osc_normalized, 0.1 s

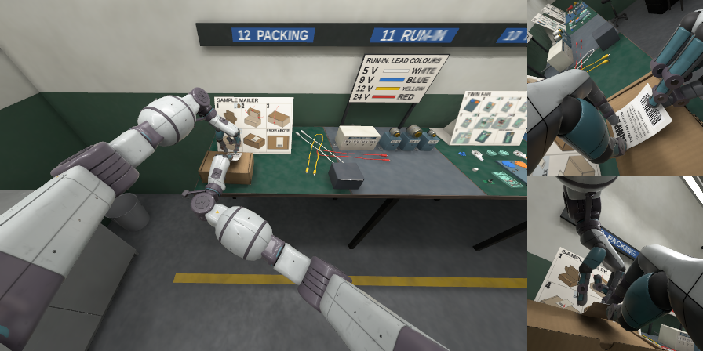R 794 162 123, 87 -16 -46, 41 -28 87, 0, tips 23 49 152, 27 63 155, 9 55 79. L 885 163 117, -1 1 -100, 6 100 1, 13, tips 22 -34 154, 23 -81 155, 8 -54 93. Base. Head 0 46. Camera 196 -1 646, 69 0 -72, 0 -100 0

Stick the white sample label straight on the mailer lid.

[-0.004, -0.003, -0.006, 0.004, 0.006, 0.003, 1.00, 0.000, 0.000, 0.000, 0.000, 0.000, 0.000, 0.000, 0.000, 0.000, -0.005, 0.001, -0.042, 0.000, 0.000, 0.000, 0.78, 0.000, 0.000, 0.000, 0.000, 0.000, 0.000, 0.000, 0.000, 0.000, 0.000, 0.000, 0.000, 0.000, 0.000]
